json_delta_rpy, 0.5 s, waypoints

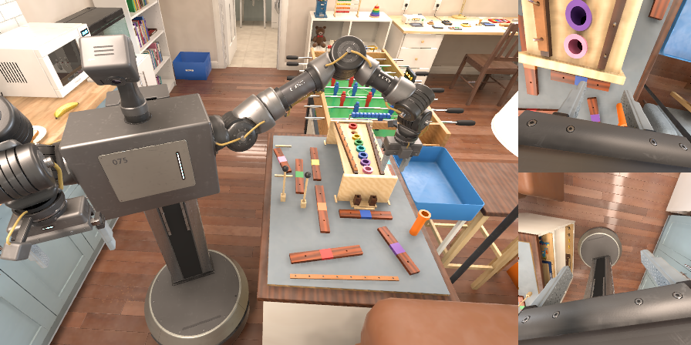R 359 -145 381, 0 0 -100, 0 -100 0, 110. L 199 792 201, -1 -1 -100, 38 92 -1, 56. Base. Camera 764 93 866, -70 24 -67, 33 95 0

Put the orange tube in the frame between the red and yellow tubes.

{"right": {"position": {"x": -0.5, "y": -1.1, "z": 0.0}, "rotation": {"roll": 0.1, "pitch": 0.0, "yaw": 0.0}}, "left": {"position": {"x": 168.1, "y": 30.3, "z": -44.3}, "rotation": {"roll": 0.3, "pitch": -0.2, "yaw": 0.0}}, "base": {"forward": -0.1, "left": 0.0, "turn_left": 0.0}}
